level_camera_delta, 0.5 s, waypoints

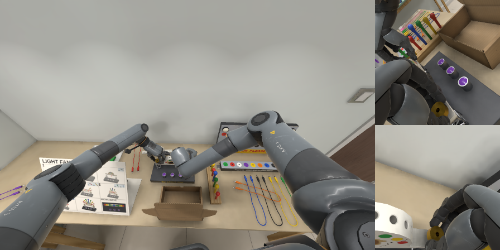R 4 669 417, 0 100 0, 50 0 86, 17, tips 17 31 123, 25 65 124, 6 64 123, -13 40 63. L -184 670 422, 0 100 -1, -97 1 23, 17, tips 17 -29 123, 25 -63 124, 6 -63 123, -13 -40 64. Base. Camera 782, 0 67 74, 100 0 0

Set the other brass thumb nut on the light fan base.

R501499501500405501485t502519494i499493498m500492497r500501495 L500500501500404502485t502481494i499511497m500508497r500500495 B500500500
